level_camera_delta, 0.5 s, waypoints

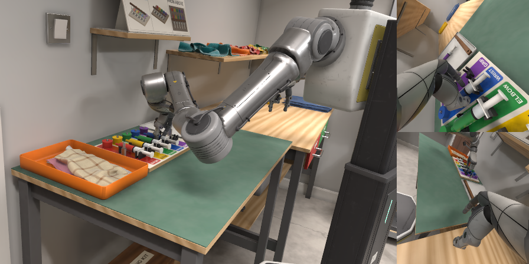R 401 304 1482, 0 100 0, -92 0 -40, 47, tips 12 8 134, 16 94 136, 7 47 81, -11 43 71. L -98 389 1170, -18 98 9, -45 0 -89, 16, tips 15 -28 134, 17 -73 135, 7 -47 77, -11 -44 71. Base. Camera 434, 3 29 96, 99 -11 0

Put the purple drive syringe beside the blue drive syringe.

Rt500500500i500499500m500500500r500500500 L509460520500500500499t500500500i500501500m500500502r500500500 B500500500
